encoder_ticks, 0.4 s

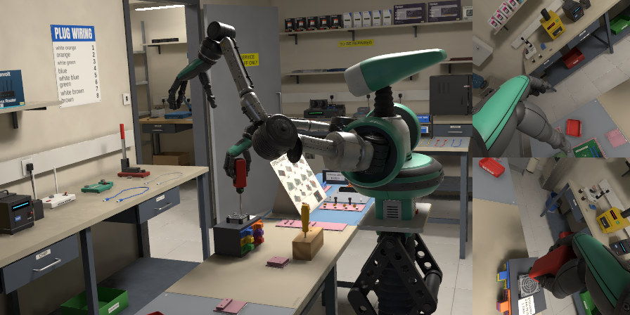R joints 83 47 -73 85 91 -65 -13, 570 -166 311, 0 -2 -100, 67 74 -1, 35, tips 17 22 124, 22 72 125, 5 72 125, -12 63 122, -28 67 109. L joints 105 48 -45 78 68 -113 19, 483 331 624, 0 0 -100, -100 1 0, 96, tips 15 12 123, 21 -106 124, 4 -106 125, -13 -107 122, -28 -104 102. Torso joints 405. Base. Camera -283 1816 763, 39 -90 -18, -92 -39 -6
2988,2587,1220,3013,3078,1309,1900,35,17,22,124,22,72,125,5,72,125,-12,63,122,-28,67,109,3247,2591,1538,2931,2826,761,2268,96,15,12,123,21,-106,124,4,-106,125,-13,-107,122,-28,-104,102,405,0,0,2048

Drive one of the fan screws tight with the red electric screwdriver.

2985,2575,1228,2989,3103,1293,1843,20,23,76,94,20,36,110,5,50,116,-11,63,121,-28,67,109,3247,2592,1538,2932,2827,760,2269,96,15,12,123,21,-106,124,4,-106,125,-13,-107,122,-28,-104,102,405,0,0,2048
